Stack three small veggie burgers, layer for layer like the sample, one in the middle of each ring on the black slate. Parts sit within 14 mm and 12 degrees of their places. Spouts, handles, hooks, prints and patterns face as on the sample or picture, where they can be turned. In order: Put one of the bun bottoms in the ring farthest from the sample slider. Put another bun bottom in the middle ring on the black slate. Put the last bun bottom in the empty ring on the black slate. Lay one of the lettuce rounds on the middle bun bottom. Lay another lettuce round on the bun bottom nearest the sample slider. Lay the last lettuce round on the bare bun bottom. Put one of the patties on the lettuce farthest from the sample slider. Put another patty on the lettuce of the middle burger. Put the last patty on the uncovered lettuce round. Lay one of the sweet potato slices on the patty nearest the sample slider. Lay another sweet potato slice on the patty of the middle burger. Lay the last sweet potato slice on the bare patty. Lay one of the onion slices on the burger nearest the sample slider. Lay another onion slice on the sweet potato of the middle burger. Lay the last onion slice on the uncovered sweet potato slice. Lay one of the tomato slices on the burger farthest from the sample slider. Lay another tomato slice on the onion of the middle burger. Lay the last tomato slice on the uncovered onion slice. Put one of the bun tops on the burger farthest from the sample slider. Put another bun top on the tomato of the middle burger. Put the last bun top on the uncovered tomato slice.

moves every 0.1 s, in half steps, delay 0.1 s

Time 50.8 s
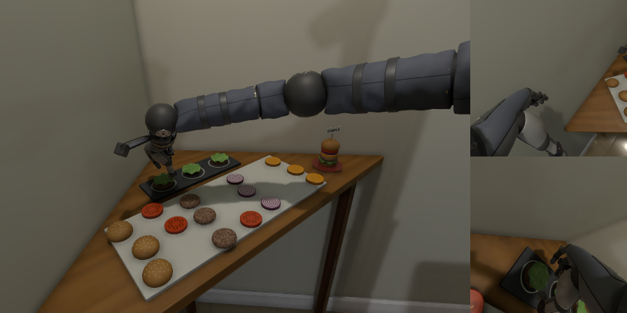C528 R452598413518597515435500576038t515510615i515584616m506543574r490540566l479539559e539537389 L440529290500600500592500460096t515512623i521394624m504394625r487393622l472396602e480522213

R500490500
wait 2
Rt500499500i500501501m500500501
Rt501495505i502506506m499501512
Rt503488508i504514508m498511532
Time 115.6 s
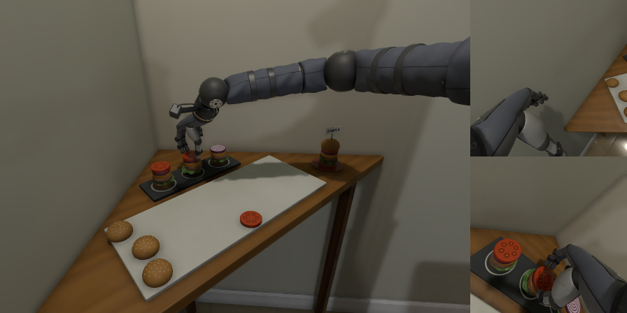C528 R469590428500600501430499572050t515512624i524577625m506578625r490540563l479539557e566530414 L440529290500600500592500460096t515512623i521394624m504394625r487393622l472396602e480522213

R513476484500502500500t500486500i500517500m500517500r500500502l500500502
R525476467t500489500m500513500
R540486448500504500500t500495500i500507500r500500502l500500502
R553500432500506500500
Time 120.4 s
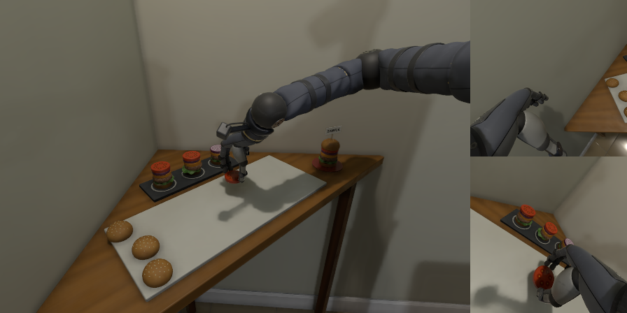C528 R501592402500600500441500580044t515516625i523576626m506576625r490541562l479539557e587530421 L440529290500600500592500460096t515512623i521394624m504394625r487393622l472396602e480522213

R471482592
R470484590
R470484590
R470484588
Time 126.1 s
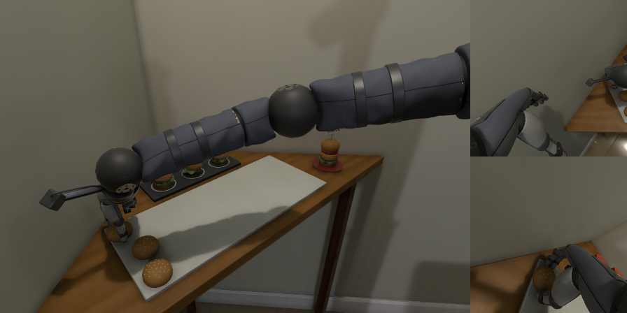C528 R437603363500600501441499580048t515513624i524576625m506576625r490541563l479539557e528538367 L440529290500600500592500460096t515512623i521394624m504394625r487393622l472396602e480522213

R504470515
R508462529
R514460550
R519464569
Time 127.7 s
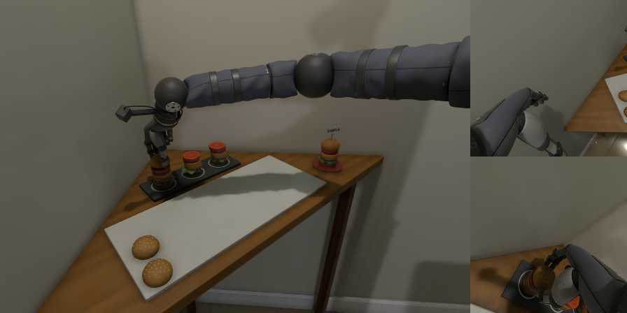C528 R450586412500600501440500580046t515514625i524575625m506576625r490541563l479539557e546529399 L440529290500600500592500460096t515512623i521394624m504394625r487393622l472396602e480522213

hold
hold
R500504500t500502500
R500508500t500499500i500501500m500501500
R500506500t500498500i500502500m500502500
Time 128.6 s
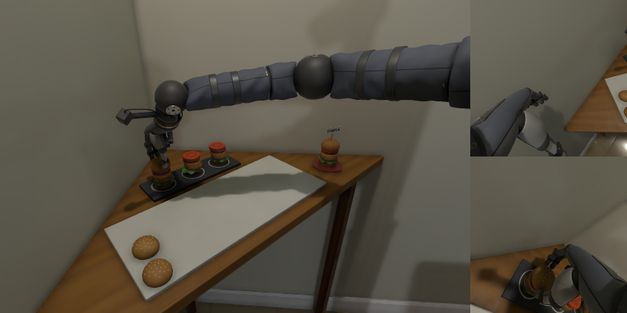C528 R450587412500600501441499580050t515512625i524578625m506578625r490541563l479539557e545530399 L440529290500600500592500460096t515512623i521394624m504394625r487393622l472396602e480522213

R502456483500496500500t500488500m500515500
R504464456500490500500r500500502
R506480427500486500500
R509502411500484500500r500499501
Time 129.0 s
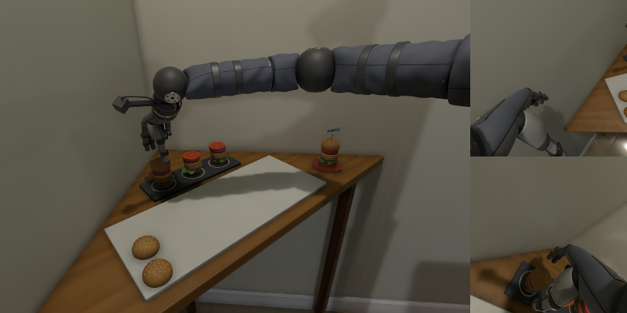C528 R450579407499600501437499578083t515497625i524596625m506596626r490541565l478539559e546526400 L440529290500600500592500460096t515512623i521394624m504394625r487393622l472396602e480522213

R508518407500482500500
R508528407499482498500
R508528407499482498500
R508528407500482500500
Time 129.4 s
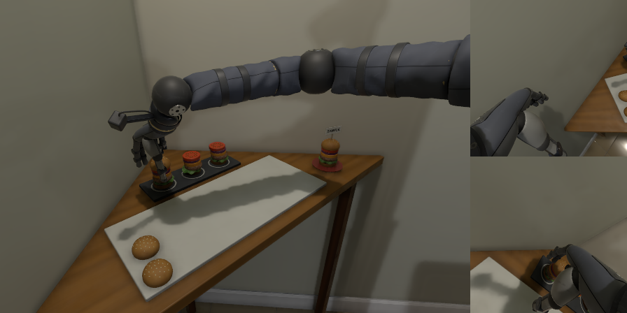C528 R452582387500600501428499569084t515497625i524596625m506597625r490540566l478539559e546528399 L440529290500600500592500460096t515512623i521394624m504394625r487393622l472396602e480522213

R508528407500482500500
R508528407500482500500
R508528410500482500500
R508528420498484501500
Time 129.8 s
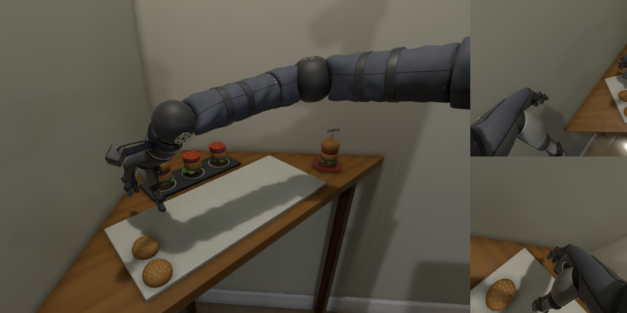C528 R454588367499600501419499559084t515497625i524596625m506597625r490540566l478539559e542531395 L440529290500600500592500460096t515512623i521394624m504394625r487393622l472396602e480522213

R506528434497486500500e487524477
R505526458499490498500
R503522478
R499514493500498500500
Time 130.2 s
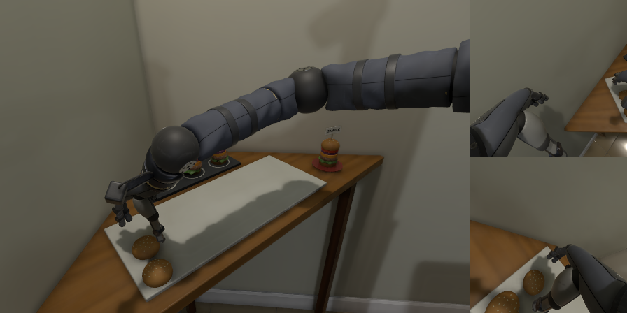C528 R455594352500600501413499550084t515497625i524596625m506597625r490540566l478539559e540535390 L440529290500600500592500460096t515512623i521394624m504394625r487393622l472396602e480522213

hold
R501500502
hold
R500502500t500503500i500495500m500496500
R500522500t500511500i500487500m500488500
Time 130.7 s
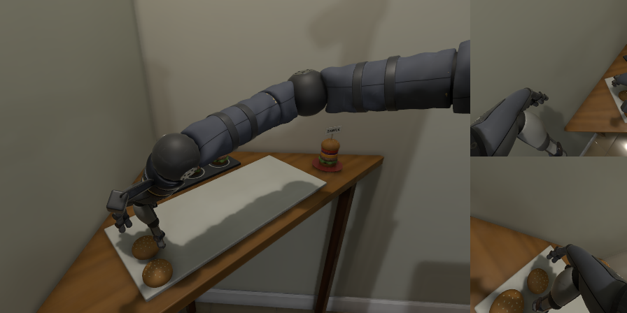C528 R455596352500600501413500549084t515497625i524596625m506597625r490540566l478539559e540536390 L440529290500600500592500460096t515512623i521394624m504394625r487393622l472396602e480522213

R503540500i500487500
R503536500498502501500t500510500i500488500m500488500
R500518500t500510500i500488500m500488500
R500508500t500510500i500488500m500488500
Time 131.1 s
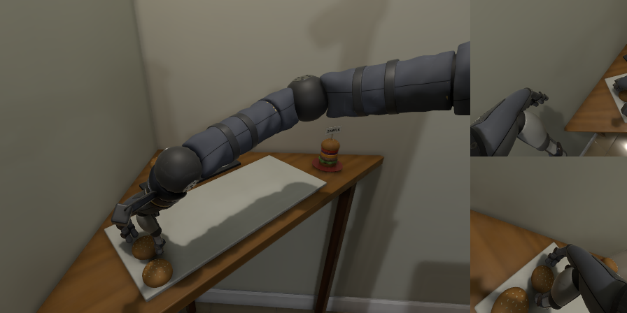C528 R455602351500600500413500549062t515507625i524583625m506586626r490540566l478539559e540539389 L440529290500600500592500460096t515512623i521394624m504394625r487393622l472396602e480522213

R500502500t500509500i500489500m500487500
Rt501500500i499499500m500500499
Rr500501498l501500499
Rl501500498
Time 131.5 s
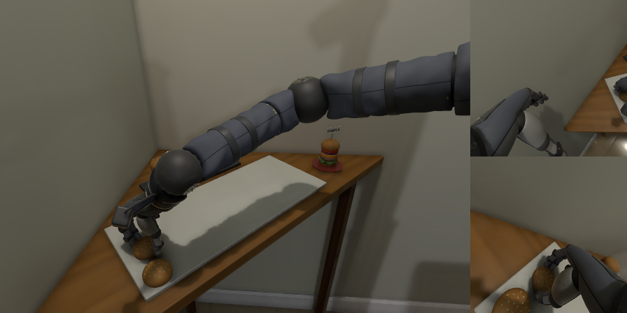C528 R455603351499600500413499550047t515511625i524574626m506574626r490540566l478539559e540539389 L440529290500600500592500460096t515512623i521394624m504394625r487393622l472396602e480522213

Rt500505500i500498500m500498500r500501498
Rt500504499r500500498
hold
Rm500499500
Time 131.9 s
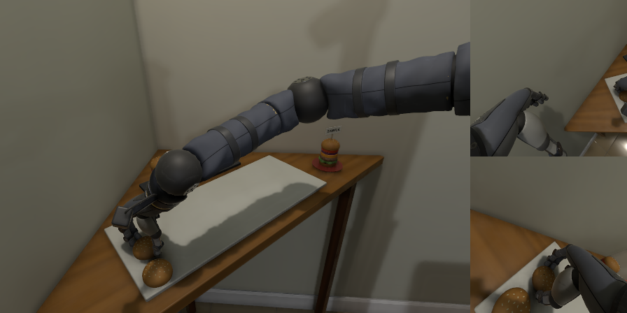C528 R455603351499600500413499550047t515512625i524575626m506575625r490541563l479539557e540540389 L440529290500600500592500460096t515512623i521394624m504394625r487393622l472396602e480522213

R500492500t500503500
R501480502
R502466509
R503454520
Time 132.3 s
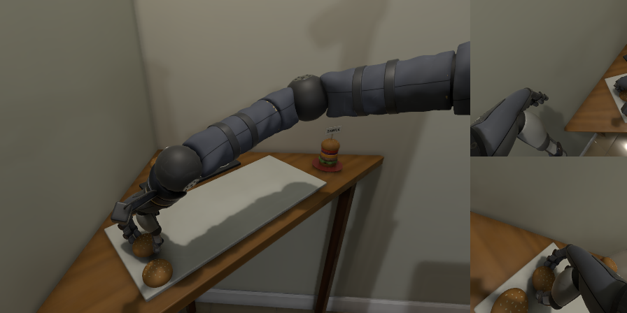C528 R455600352499600500413499550047t515512624i524574626m506575625r490541563l479539557e540539389 L440529290500600500592500460096t515512623i521394624m504394625r487393622l472396602e480522213

R508450542
R512454567
R516462584t500504500i500497500m500497500
R518470593
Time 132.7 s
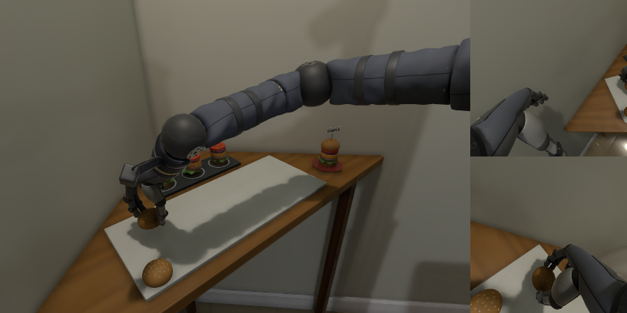C528 R457590363499600500413499550047t515513624i524574626m506575625r490541563l479539557e544533396 L440529290500600500592500460096t515512623i521394624m504394625r487393622l472396602e480522213

R519474595
R518476593
R516476594
R517476596
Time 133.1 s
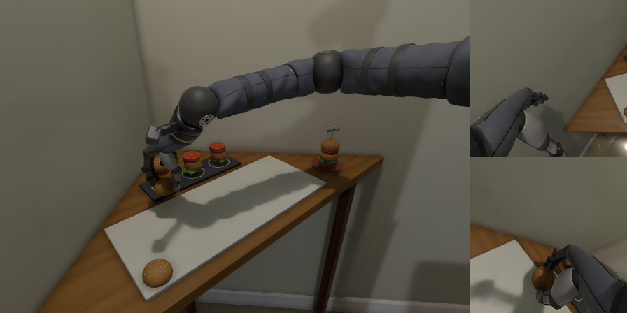C528 R461585381499600500413499550045t515513624i524573626m506574626r490541563l479539557e554529407 L440529290500600500592500460096t515512623i521394624m504394625r487393622l472396602e480522213

R519476595
R519476595
R516476594
R516478594
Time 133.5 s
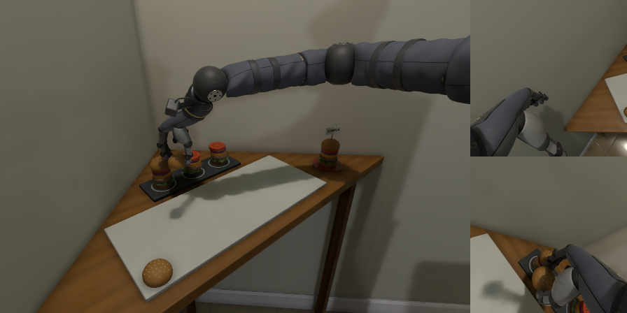C528 R465579405499600500413499550045t515513624i524573626m506574626r490541563l479539557e564525413 L440529290500600500592500460096t515512623i521394624m504394625r487393622l472396602e480522213

R518486593
R518498590
R513524568
R507546541
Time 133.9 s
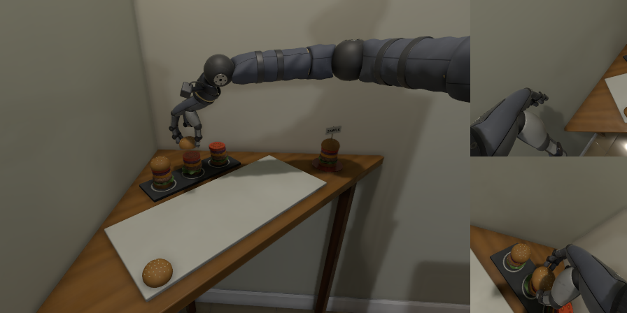C528 R469577425499600500413499550045t515513624i524573626m506573626r490541563l479539557e570524417 L440529290500600500592500460096t515512623i521394624m504394625r487393622l472396602e480522213

R502544519
R501530504
R502514499
R502504499
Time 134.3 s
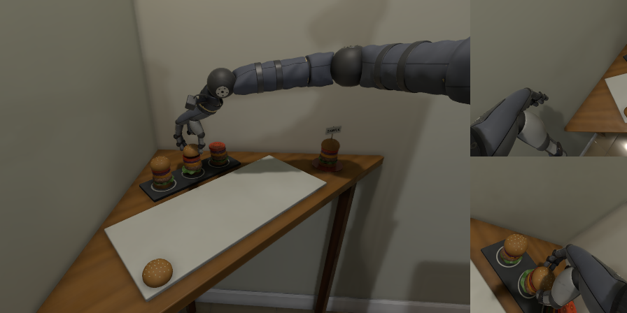C528 R469586428499600500413500550044t515513624i524573626m506573626r490541563l479539557e571527417 L440529290500600500592500460096t515512623i521394624m504394625r487393622l472396602e480522213

R500500500
hold
Rt500502500m500499499
R499504498t500501500i500499500m500499500
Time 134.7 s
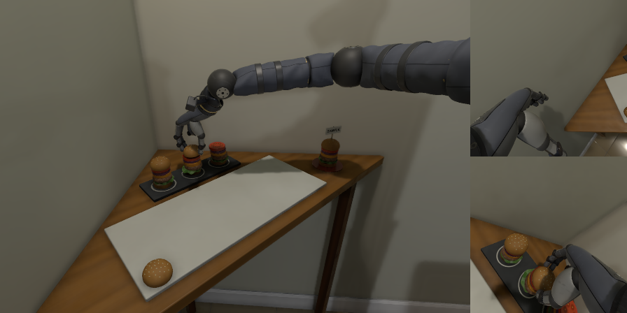C528 R469586428499600500413499550044t515513624i524573626m506573626r490541563l479539557e571528417 L440529290500600500592500460096t515512623i521394624m504394625r487393622l472396602e480522213

R500508500t500499500i500501500m500501500
Rt500498500i500503500m500503500
Rt500496500i500504500m500504500
R502492499t500495500i500505500m500505500
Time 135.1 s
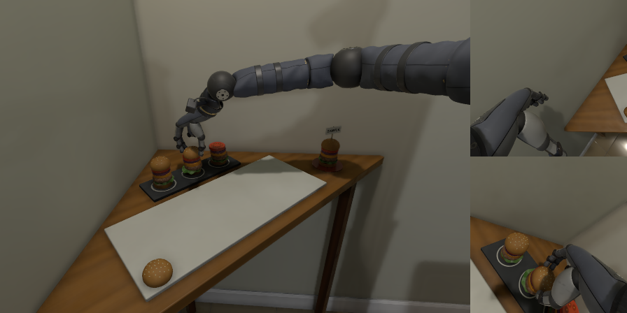C528 R469587428499600500413499550047t515512625i524574626m506574626r490541563l479539557e571528417 L440529290500600500592500460096t515512623i521394624m504394625r487393622l472396602e480522213

R500480497t500489500i500515499m500513500r500500502l500500501
R500462490t500483500i500520499m500520500l500500502
R498452478t500489500m500516500r500500502
R497460448500502500500t500496499r500500502
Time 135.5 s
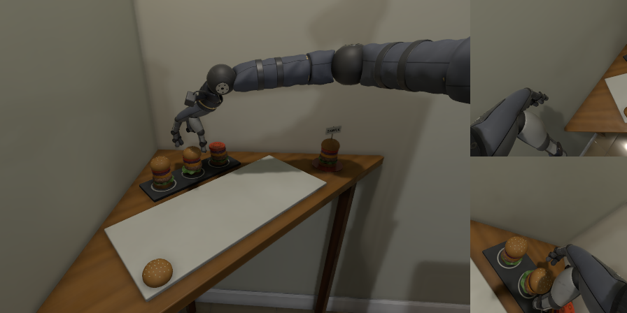C528 R469582427499600500413499550080t515497625i524593626m507592626r490540564l479539558e571527417 L440529290500600500592500460096t515512623i521394624m504394625r487393622l472396602e480522213

R498478417500504500500l500500501
R496498401502504499500
R495514397500504500500
R495520394500504500500
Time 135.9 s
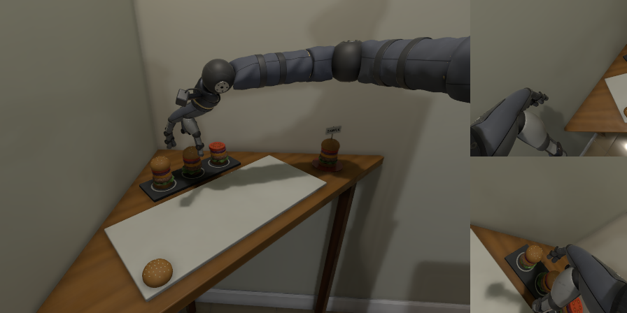C528 R468578409499600501415499552085t515496624i524597625m507597626r490540566l479539559e569525416 L440529290500600500592500460096t515512623i521394624m504394625r487393622l472396602e480522213

R496520396500504500500
R496520396499504498500
R496522396499504498500
R495520394500504500500
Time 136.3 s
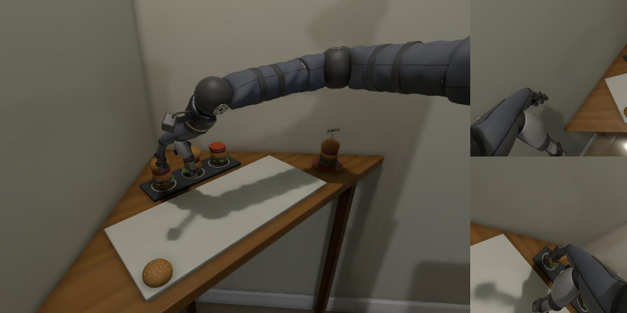C528 R467583386499600500417499555085t515496624i524597625m507597626r490540566l479539559e561527412 L440529290500600500592500460096t515512623i521394624m504394625r487393622l472396602e480522213

R495520394500504500500
R495520394500504500500
R496520396500504500500
R496520396500504500500
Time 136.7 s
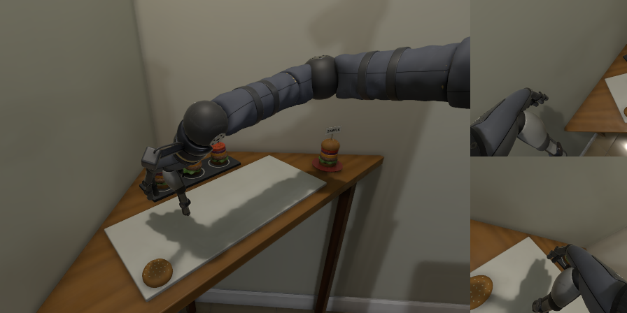C528 R466587365499600500418499558085t515496624i524597625m507597626r490540566l479539559e550531403 L440529290500600500592500460096t515512623i521394624m504394625r487393622l472396602e480522213

R496520398500506500500
R496522408
R498524423499502498500
R499524450499502498500
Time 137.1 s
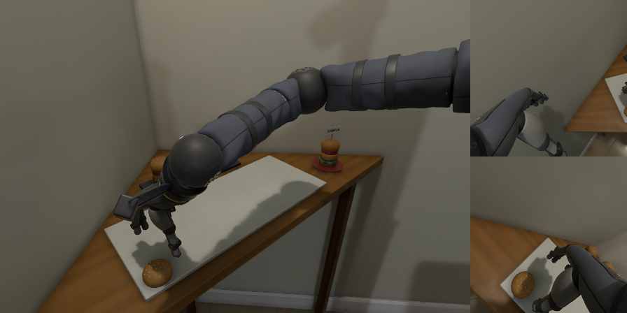C528 R465592341499600500420499560085t515496624i524597625m507597626r490540566l479539559e539535390 L440529290500600500592500460096t515512623i521394624m504394625r487393622l472396602e480522213

R500522474500502500500
R500514490
hold
hold
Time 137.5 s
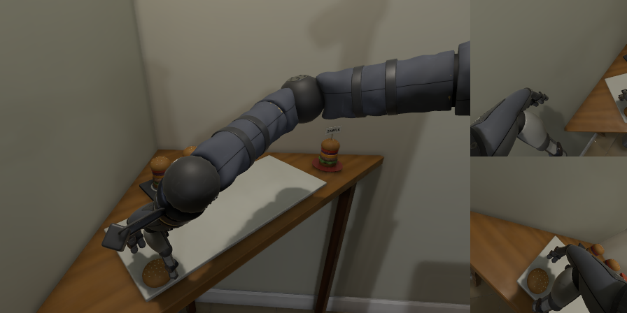C528 R465596336499600500421499561085t515496624i524597625m507597626r490540566l479539559e536538384 L440529290500600500592500460096t515512623i521394624m504394625r487393622l472396602e480522213

hold
R500522500t500510500i500491500m500492499
R500542500t500513500i500487500m500489499
R502538499t500513500i500487500m500488500
R500520500t500512500i500487500m500488500
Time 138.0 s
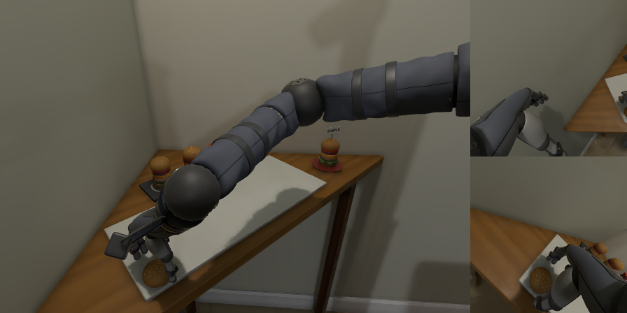C528 R465600336499600500421499561070t515504624i524589625m506590625r490540566l479539559e536540383 L440529290500600500592500460096t515512623i521394624m504394625r487393622l472396602e480522213

Rt500512500i500488500m500488500
Rt500510500i500488500m500488500
Rt500497500i500501500m500489500
Rt501501500i499500500m500501500r500500499l500500499
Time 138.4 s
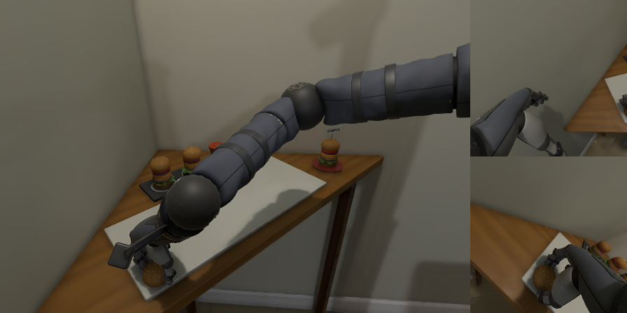C528 R465603336499600500421499561048t514514624i524577626m507577625r490540566l479539559e536541382 L440529290500600500592500460096t515512623i521394624m504394625r487393622l472396602e480522213

Rr500500498l500500498
Rt501507500i500497500m500502499r500500497
Rt500505500i500498500
Rl501500499
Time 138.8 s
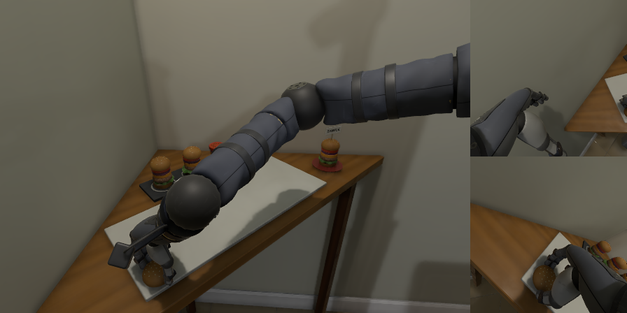C528 R465603336499600500421499561049t515513625i524577626m507577626r490540565l478539558e536541382 L440529290500600500592500460096t515512623i521394624m504394625r487393622l472396602e480522213

Ri500497500
R500492500
R501480502
R503466513e507490515
R506458531
